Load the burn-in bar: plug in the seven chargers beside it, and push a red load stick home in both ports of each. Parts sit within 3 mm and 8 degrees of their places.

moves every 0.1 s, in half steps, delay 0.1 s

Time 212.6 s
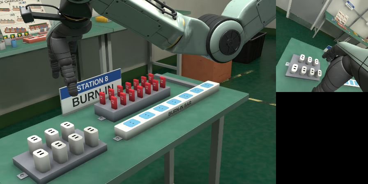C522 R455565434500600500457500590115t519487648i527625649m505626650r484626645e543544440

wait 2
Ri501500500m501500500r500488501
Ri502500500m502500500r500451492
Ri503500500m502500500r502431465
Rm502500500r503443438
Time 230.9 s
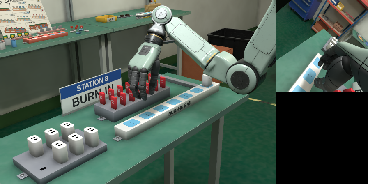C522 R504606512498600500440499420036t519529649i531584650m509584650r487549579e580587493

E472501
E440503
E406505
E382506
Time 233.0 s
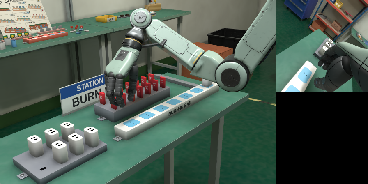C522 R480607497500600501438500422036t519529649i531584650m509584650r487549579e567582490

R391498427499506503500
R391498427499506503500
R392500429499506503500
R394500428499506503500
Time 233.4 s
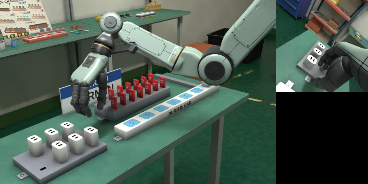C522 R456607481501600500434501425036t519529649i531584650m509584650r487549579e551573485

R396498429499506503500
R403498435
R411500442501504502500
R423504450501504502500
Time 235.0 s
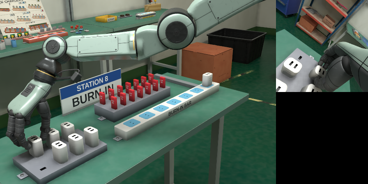C522 R422617458500600500431500428035t520530649i531584650m509583650r487549579e524545476

Ri500495500
Rt500505500i500493500m500494500
Rt500500499i500493500m500500499
Rt500505499i499497499m499497499
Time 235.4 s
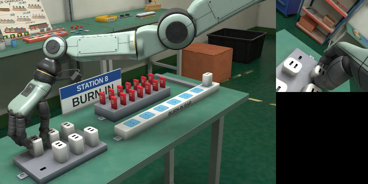C522 R422617458500600500431500428027t519532649i531578651m509579650r487549579e524545477

Rt501518495i499493497m499492497r500500498
Rt503530491i498489496m499487495r500500496
R500494500t504533488i498485495m499485494
R500480500i498484495m499484494r500500497
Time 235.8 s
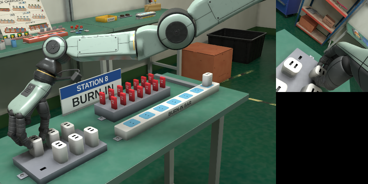C522 R422617458500600500431500428024t520535649i531578650m508578650r487549576e524546476

R500456500r500500497
R500426500r500500497
R506414504500502500500m500484493r500501497
R517424512500506500500r500501497
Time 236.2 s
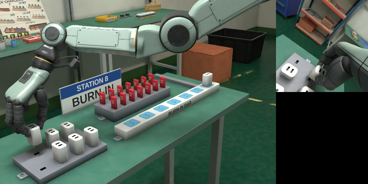C522 R423601459499600500430499429024t520535649i531578650m508578650r487549572e526549476

R529448524499510498500
R546474536499516498500r500501497
R556492544499520498500
R566500551501522497500
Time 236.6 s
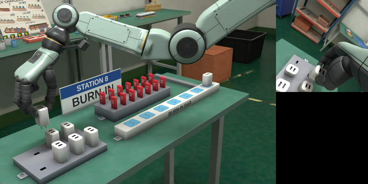C522 R433595467499600500421499439024t520535649i531578650m509578650r487551568e535560479

R574504558501524497500r500501499
R581506564499528498500
R589508571499530498500
R596508577501532497500
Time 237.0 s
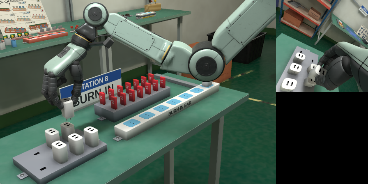C522 R449596479499600499411499454024t520535649i531578650m509578650r487551568e551574482

R599508580501534497500
R599506580501534497500
R599508580501534497500
R598508578501534497500
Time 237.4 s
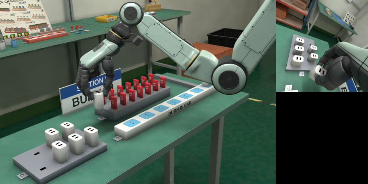C522 R471597497499600500402499479024t520535649i531578650m509578650r487551568e570584484

R599508580501534497500
R601506579501534497500
R599508580501534497500
R599508580499534498500
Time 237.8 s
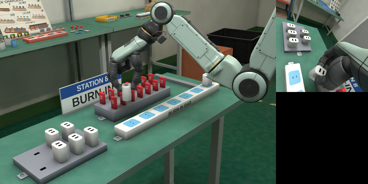C522 R493599514499600500400499504024t520535649i531578650m509578650r487551568e586590483

R599508580501534497500
R599506580501534497500
R599506580501534497500
R599508580501534497500
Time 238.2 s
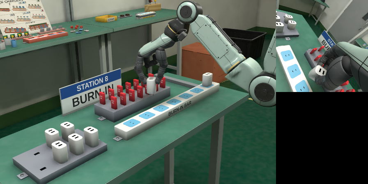C522 R514600531499600499405499530024t520535649i531578650m509578650r487551568e598593481

R599508580501534497500
R598506578501534497500
R593506576501534497500
R589508571501532497500
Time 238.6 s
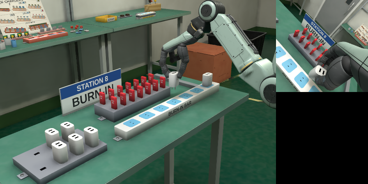C522 R538601550499600499417500556024t520535649i531578650m509578650r487551568e604594479

R579508565501528497500
R568508556502524499500
R558512548502518499500
R549518539501512497500
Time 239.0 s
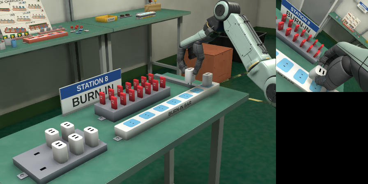C522 R552603561499600499427500568024t520535649i531578650m509578650r487551568e607594479

R532524527501506497500
R518526516
R507522506
R503514501
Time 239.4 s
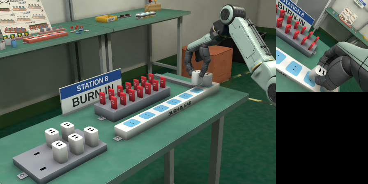C522 R556608564500600500428500569024t520535649i531578650m509578650r487551568e608594478

hold
R500502500
hold
hold
hold
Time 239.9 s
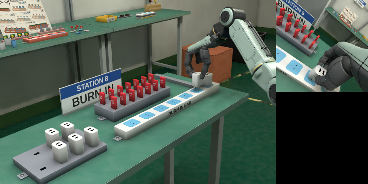C522 R556609564500600500428500569024t520535649i531578650m509578650r487551568e608594477

R502502499502500499500
R502504499504500498500
R500508500
R500510500
R500512500
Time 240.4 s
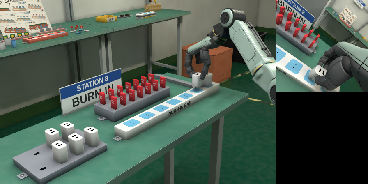C522 R556611564501600501428500569024t520535649i531578650m509578650r487551568e609594476

R499512498
R501510497
R502512499
R500514500
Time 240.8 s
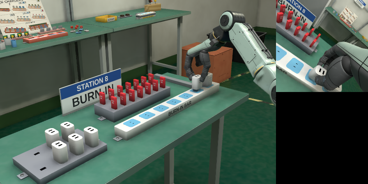C522 R556612564501600502428499569024t520535649i531578650m509578650r487551568e609594474

R500514500
R500516500500500500500
R500518500
R500520500
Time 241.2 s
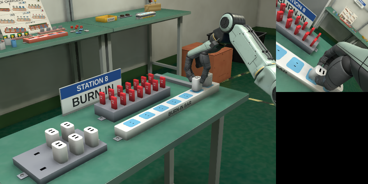C522 R556614564500600502428499569023t520535648i531578650m509578650r487551568e609594473

R500522500
R502522499
R502524499
R500524500
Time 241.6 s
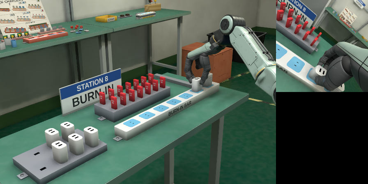C522 R556615564500600503428498569023t520535648i531577650m509577649r487551568e610594473

hold
hold
R500514500t502520495i498491498m499491497
R500506500t500503500i500498500m500498500
R500506500t500499500i501500500m501500500
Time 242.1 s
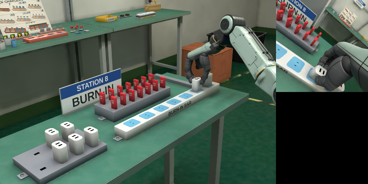C522 R556615564500600502428499569025t519534649i531578650m509578650r487551568e609594473

R502506499i500501500m500501500
Rt500500499
Ri499501500m500501500
Rt500496500i500504500m500503500
